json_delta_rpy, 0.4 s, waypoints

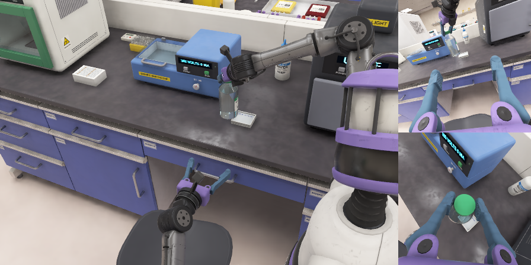R 552 -547 209, 51 -58 -64, -75 -66 1, 39. L 452 -156 151, 1 -100 -6, -100 0 -3, 100. Camera 94 542 964, 36 -67 -65, -90 -43 -6

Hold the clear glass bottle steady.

{"right": {"position": {"x": -28.8, "y": 98.8, "z": 2.8}, "rotation": {"roll": 0.4, "pitch": 0.0, "yaw": 14.5}, "grip": 0.28}, "left": {"position": {"x": 7.9, "y": -68.5, "z": -29.6}, "rotation": {"roll": -0.3, "pitch": 1.3, "yaw": -1.5}}}
